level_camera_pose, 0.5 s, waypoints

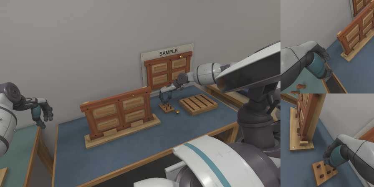R 136 719 1083, -12 99 0, -93 -12 34, 0, tips 21 47 154, 33 63 155, 9 66 155. L -514 476 618, 0 100 0, 8 0 -100, 37, tips 22 -29 153, 33 -86 155, 9 -86 155. Base. Camera 1610, -4 50 87, 100 9 0
R534680521488599500407488534000t500500500i500500500m500500500 L371619405500600500508500400037t500500500i500500500m500500500 B500500500

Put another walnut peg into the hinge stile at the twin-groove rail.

R526665482467587535406469488000t500504499i499498499m500498499 Lt500501500i500499500
